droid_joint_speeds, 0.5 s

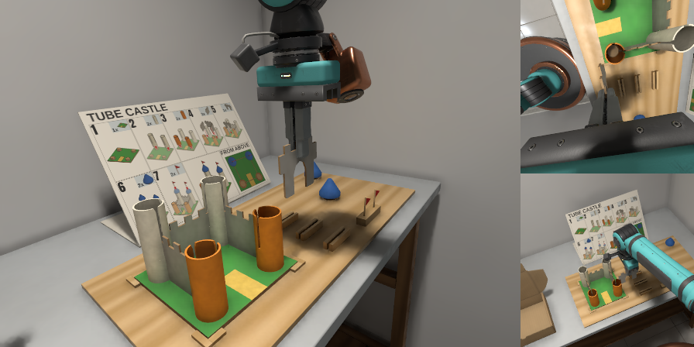R joints -1 -16 115 -1 81 99, 490 8 203, 0 -1 -100, 99 -14 0, 3. Camera 292 397 313, 54 -78 -32, -83 -55 -7

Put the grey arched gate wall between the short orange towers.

[-0.33, 0.16, -0.07, 0.00, -0.10, 0.33, 1.00]
